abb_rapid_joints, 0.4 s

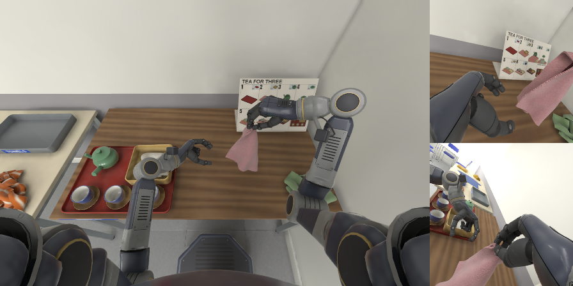R joints 21 33 -4 104 70 -106 -44, 456 -127 367, 14 40 -90, 33 84 43, 0, tips 17 45 122, 24 58 125, 5 54 124, -10 43 56, -22 42 51. L joints 12 -5 -12 107 50 -59 11, 440 24 218, 1 -84 -54, -100 -1 0, 58, tips 15 -10 124, 24 -83 125, 7 -83 125, -10 -41 66, -21 -40 59. Torso joints 714. Base. Head 0 54. Camera 106 0 765, 58 0 -81, 0 -100 0
T_ROB_R: MoveAbsJ [20.5,33.3,-3.7,104.1,69.9,-106.4,-44.1], vmax, fine, tool0;
T_ROB_R: g_MoveTo 0.0;
T_ROB_R: Set_thumb [17.3,44.7,122.0];
T_ROB_R: Set_index [23.6,57.9,125.4];
T_ROB_R: Set_middle [4.9,54.1,123.9];
T_ROB_R: Set_ring [-9.7,43.2,55.8];
T_ROB_R: Set_little [-21.9,41.8,51.1];
T_ROB_L: MoveAbsJ [12.2,-5.4,-12.2,106.9,49.9,-59.4,11.1], vmax, fine, tool0;
T_ROB_L: g_MoveTo 57.9;
T_ROB_L: Set_thumb [14.7,-10.5,124.4];
T_ROB_L: Set_index [23.8,-83.4,125.1];
T_ROB_L: Set_middle [6.6,-83.4,125.4];
T_ROB_L: Set_ring [-9.7,-40.6,66.4];
T_ROB_L: Set_little [-21.0,-39.6,59.1];
Set_torso [713.9];
Set_base [0.0,0.0,0.0];
Set_head [-0.1,54.5];

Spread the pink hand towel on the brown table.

T_ROB_R: Set_thumb [18.3,65.1,111.9];
T_ROB_R: Set_index [21.1,44.3,119.9];
T_ROB_R: Set_middle [4.9,44.3,118.1];
T_ROB_R: Set_ring [-9.8,43.4,55.6];
T_ROB_R: Set_little [-21.5,41.6,51.3];
T_ROB_L: MoveAbsJ [9.5,-4.3,-15.4,104.2,47.0,-54.0,14.2], vmax, fine, tool0;
T_ROB_L: g_MoveTo 49.4;
T_ROB_L: Set_thumb [14.8,-16.8,124.3];
T_ROB_L: Set_index [23.8,-79.6,125.1];
T_ROB_L: Set_middle [6.6,-79.2,125.2];
T_ROB_L: Set_ring [-9.7,-40.6,65.4];
T_ROB_L: Set_little [-20.8,-39.6,59.3];
Set_base [-0.1,0.0,0.0];
